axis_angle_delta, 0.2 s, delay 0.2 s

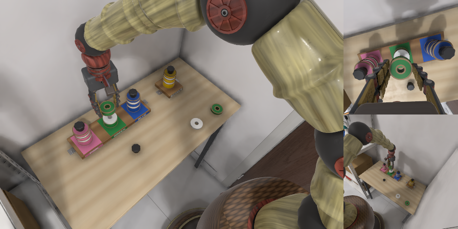R 597 321 140, -2 0 -100, 19 -98 0, 54. Base. Camera 113 351 793, 48 -30 -82, -37 -92 12

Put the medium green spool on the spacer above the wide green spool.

position: 0.7 -0.2 -0.3; rotation: -0.04 -1.00 0.07 0.6; gripper: 4.1
base: 0.0 0.0 0.0
